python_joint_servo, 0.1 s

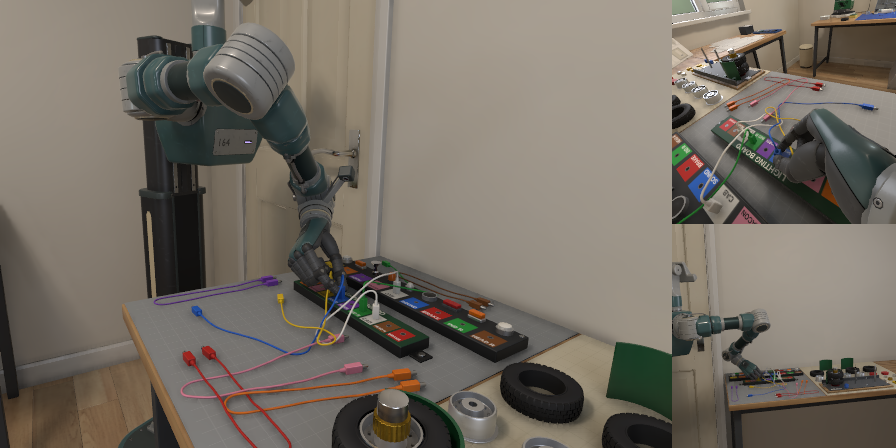R joints 94 16 -132 118 -124 105 42, 472 -125 37, 68 -9 -73, -13 -99 1, 0, tips 16 38 124, 17 57 125, 7 45 64, -10 42 58, -22 42 52. Torso joints 640. Base. Camera 810 -708 293, -50 84 -21, 86 52 3
arm.servo_j([1.642, 0.283, -2.306, 2.055, -2.160, 1.840, 0.733])
arm.gripper.move(0.000)
arm.move_thumb(0.016, 0.038, 0.124)
arm.move_index(0.017, 0.057, 0.125)
arm.move_middle(0.007, 0.045, 0.064)
arm.move_ring(-0.010, 0.042, 0.058)
arm.move_little(-0.022, 0.042, 0.052)
torso.move(0.640)
base.move(0.000, 0.000, 0.000)

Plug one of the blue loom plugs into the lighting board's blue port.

arm.servo_j([1.642, 0.282, -2.306, 2.054, -2.159, 1.840, 0.733])
arm.gripper.move(0.007)
arm.move_thumb(0.015, 0.031, 0.125)
arm.move_index(0.015, 0.062, 0.125)
arm.move_middle(0.007, 0.044, 0.069)
arm.move_ring(-0.010, 0.041, 0.064)
arm.move_little(-0.021, 0.039, 0.058)
